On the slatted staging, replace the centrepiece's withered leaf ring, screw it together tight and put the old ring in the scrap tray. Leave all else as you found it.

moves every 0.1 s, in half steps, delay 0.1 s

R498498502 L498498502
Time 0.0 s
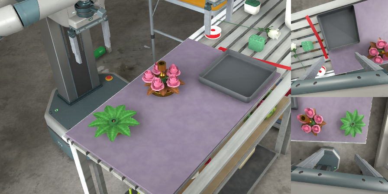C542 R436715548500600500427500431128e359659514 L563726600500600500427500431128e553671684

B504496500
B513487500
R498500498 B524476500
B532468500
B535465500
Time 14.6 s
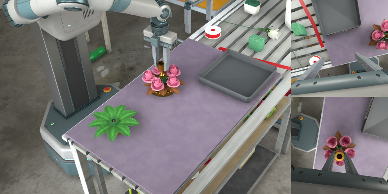C542 R501746561500600500590500456035e433641525 L544735619500600500427500431128e549679703

R498496500500354500500
R498494500500350500500
R498494500500348500500
R498494500500346500500
R498494500500346500500
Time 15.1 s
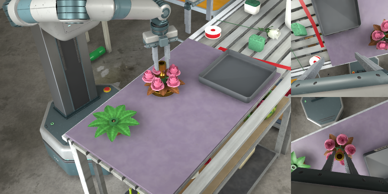C542 R501746561500600499586500552035e432650519 L544735619500600500427500431128e549679703

R498494500500344500500e500542480
R498494500500346500500
R498494500500346500500
R498494500500346500500
R498494500500344500500e501534488
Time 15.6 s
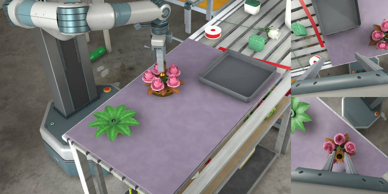C542 R501746561500600500498500600035e432658515 L544735619500600500427500431128e549679703

R498494500500344500500
R498494500500344500500
R498494500500346500500
R496494499500346500500
R498494500500346500500e503522496
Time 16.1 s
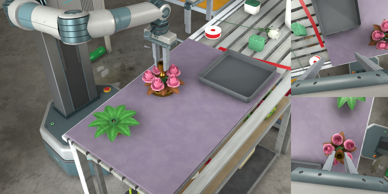C542 R501746561500600500413500549035e432664513 L544735619500600500427500431128e549679703

R498494500500346500500
R498494500500344500500
R498494498500344500500
R498494498500344500500
R498494498500346500500
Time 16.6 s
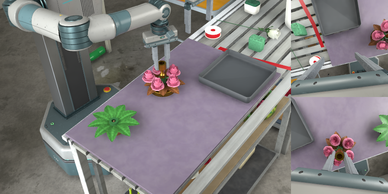C542 R501746561500600500414500449035e432669512 L544735619500600500427500431128e549679703

R498494498500346500500
R498494498500346500500e504514501
R498494500500346500500
R498494500500344500500
R498494500500352498500
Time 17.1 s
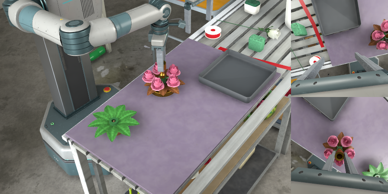C542 R501746561499600500501500400035e432672511 L544735619500600500427500431128e549679703

R498494500500390498500
hold
hold
hold
hold
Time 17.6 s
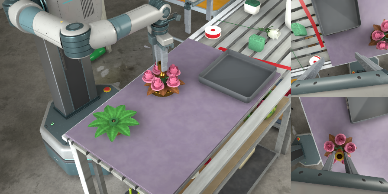C542 R501746561500600500547500412035e432674511 L544735619500600500427500431128e549679703

hold
R498494500500500500510
R498494500500500500508
hold
hold
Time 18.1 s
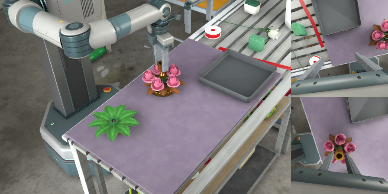C542 R501745561500600500547500412045e432674511 L544735619500600500427500431128e549679703

R498500502500508500500
R498500502500546500500
R498498502500592500500
R498498502500628500500e501482504
R498498500500644500500
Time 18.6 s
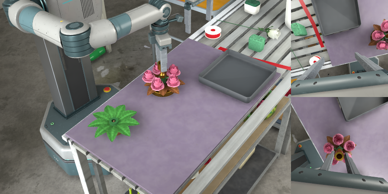C542 R501746561500600500512500401043e432673511 L544735619500600500427500431128e549679703

R496500499500650500500
R498498500500654500500
R498498500500654500500
R498498502500656500500
R498498502500654500500
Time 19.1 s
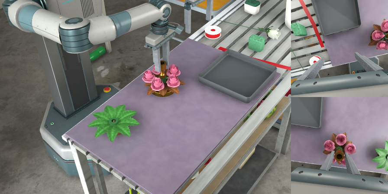C542 R501746561500600500421500438043e432669512 L544735619500600500427500431128e549679703

R498498502500654500500e501478506
R496498499500654500500
R498498500500656500500
R496498499500656500500
R498498500500656500500
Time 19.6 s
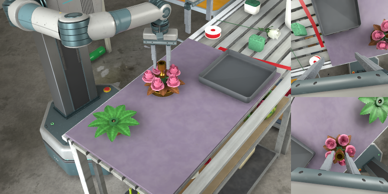C542 R501746561499600500407499537043e432664513 L544735619500600500427500431128e549679703

R498498500500654500500e502472511
R498500502500654500500
R498498502498654500500
R498498502498654500500
R498498502500654500500
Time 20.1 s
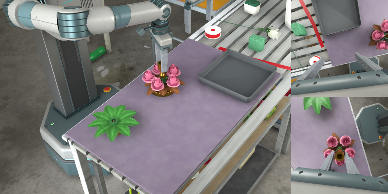C542 R501746561500600500486500599043e432658515 L544735619500600500427500431128e549679703

R496498499500654498500
R496498499500656498500
R496498499500656500500e506462522
R498498500500656500500
R498498500500654500500
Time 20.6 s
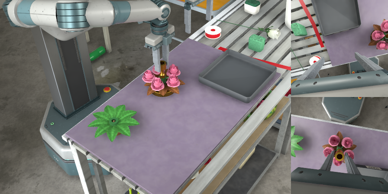C542 R501746561500600500578500562043e432651518 L544735619500600500427500431128e549679703

R498498500500654500500
R498498500500654500500
R498498500500654500500
R498498500500648500500
R498498500500608500500
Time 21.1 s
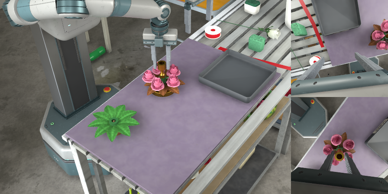C542 R501746561500600500593500464043e433643523 L544735619500600500427500431128e549679703

R498498500500564500500
hold
R496498499500510500460
R496498499500502500460
R498498500500500500466
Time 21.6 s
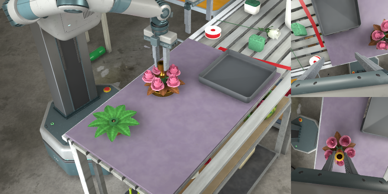C542 R501746561500600500580500440035e433641525 L544735619500600500427500431128e549679703

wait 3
R498498500500454500500
R498496500500408500500
R498496500500370500500
R498494500500354500500
R498494500500348500500e499542475
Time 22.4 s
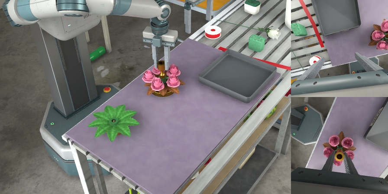C542 R501746561500600500598500482035e433646521 L544735619500600500427500431128e549679703

R498494500500346500500
R498494500500346500500
R498494500500346500500
R498494500500346500500
R498494500500344500500
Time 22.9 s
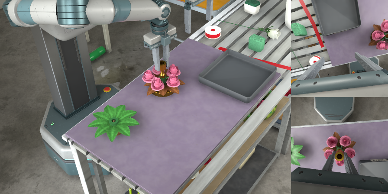C542 R501746561500600500565500576035e432654517 L544735619500600500427500431128e549679703

R498494500500344500500
R498494500500346500500e501534488
R498494500500346500500
R498494500500346500500
R498494500500344500500
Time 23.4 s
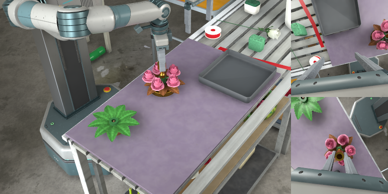C542 R501746561500600500468500595035e432661514 L544735619500600500427500431128e549679703

R498494500500344500500
R498494500500346500500e503528495
R498494500500346500500
R498494500500346500500
R498494500500344500500
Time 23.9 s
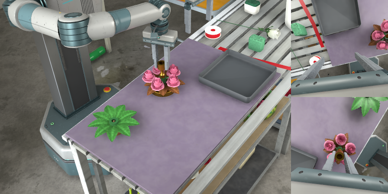C542 R501746561500600500402500519035e432666512 L544735619500600500427500431128e549679703

R498494500500344500500e502516498
R498494500500344500500
R498494500500346500500
R498494500500346500500
R498494500500346500500
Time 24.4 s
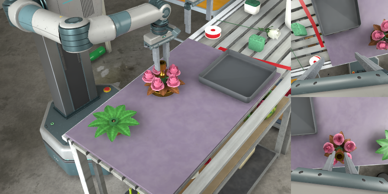C542 R501746561500600500434500425035e432670511 L544735619500600500427500431128e549679703

R498494500500344500500
R498494500500344500500
R498494500500352500500
R498494500500392500500
R498494500500436500500
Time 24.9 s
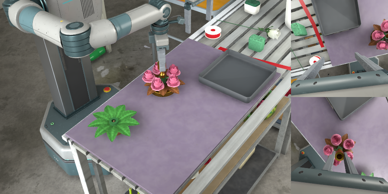C542 R501746561499600500530500405035e432674511 L544735619500600500427500431128e549679703

hold
hold
hold
hold
R498494500500500500510
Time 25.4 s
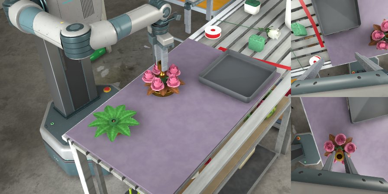C542 R501746561499600500548500412035e432675511 L544735619500600500427500431128e549679703

R498494500500502500509
hold
hold
R496500501500508500500e502494502
R496498501500546500500
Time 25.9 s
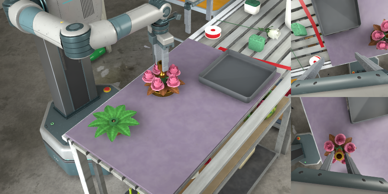C542 R501745561499600500547500412044e432674511 L544735619500600500427500431128e549679703

R498498502500590500500
R498498502500626500500
R498500500500644500500
R496500499500652500500
R496498499500654500500e501482504
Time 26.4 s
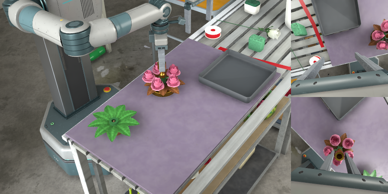C542 R501745561499600500482500402044e432672511 L544735619500600500427500431128e549679703

R498498502500654500500
R498496502500654500500
R498498502500654500500
R498498500500656500500
R498498500498656500500
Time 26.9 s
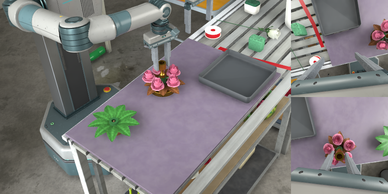C542 R501745561499600500406500466044e432668512 L544735619500600500427500431128e549679703

R498498500498656500500e499476506
R498498502500654500500
R498498502500654498500
R498498500500654498500e500472508
R498498500500654500500
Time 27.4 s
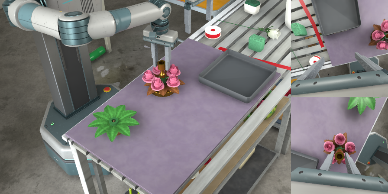C542 R501745561500600500423500564044e432663513 L544735619500600500427500431128e549679703

R496498499500656500500
R498498500500656500500
R496500499500654500500
R498498500500654500500e503470515
R498498500500654500500
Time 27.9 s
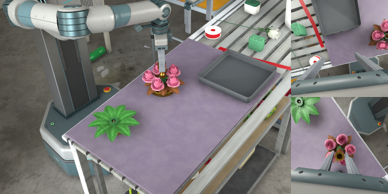C542 R501746561500600500517500599044e432657515 L544735619500600500427500431128e549679703

R498498502500654500500
R498498500498656500500
R496498499500656500500
R498498500498656500500e504458528
R496498501500654500500
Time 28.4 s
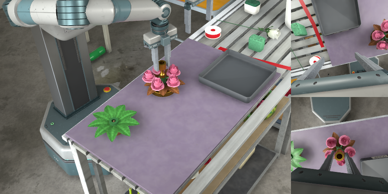C542 R501746561500600500594500535044e432649519 L544735619500600500427500431128e549679703

R498498502500654500500
R498498500500646500500
R498498500500608500500
R498498500500564500500
hold
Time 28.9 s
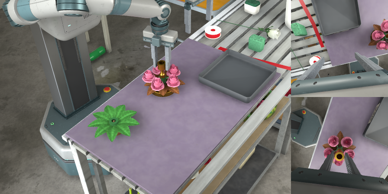C542 R501746561500600500584500446044e433642524 L544735619500600500427500431128e549679703

R498498500500510500460
R498498500500502500460
R498498500500500500460
R498498500500500500490
R498498500500500500490
R498498500500500500490
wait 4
R498496500500454500500
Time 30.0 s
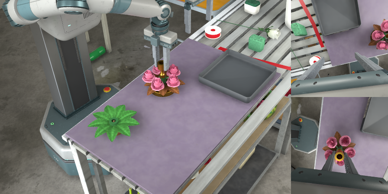C542 R501746561500600500580500440035e433642525 L544735619500600500427500431128e549679703

R498496500500406500500
R498496500500368500500
R498494500500354498500
R498494500500348498500
R498494500500348498500e497540475
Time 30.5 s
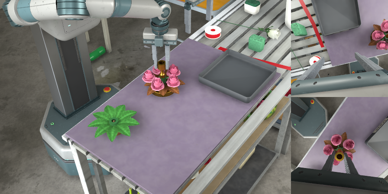C542 R501746561500600499600500503035e432649520 L544735619500600500427500431128e549679703

R498494500500346500500
R498494500500346500500
R498494500502346500500
R498494500502346500500
R498494500502344500500
